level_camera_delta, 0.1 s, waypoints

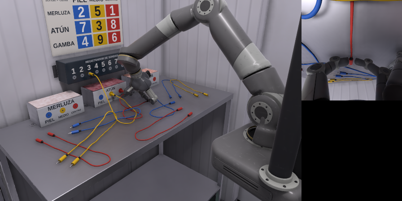R -17 469 1122, 31 89 34, -62 -9 78, 13, tips 0 -19 157, 30 125 157, 0 17 160, -30 125 157. Base. Camera 475, -1 39 92, 100 2 0

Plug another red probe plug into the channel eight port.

R500501500500499500493t500502501i500500500m500495500r500500500 B500500500
